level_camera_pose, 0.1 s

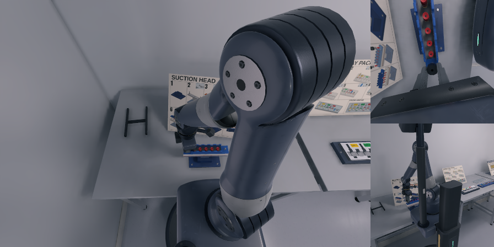R 7 619 296, 0 100 0, 19 0 -98, 25. Base. Head -2 56. Camera 744, 0 83 56, 100 0 0
R502655324500600500519500402025 B500500500 E500500

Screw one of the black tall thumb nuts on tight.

R502654324500600500521500402017
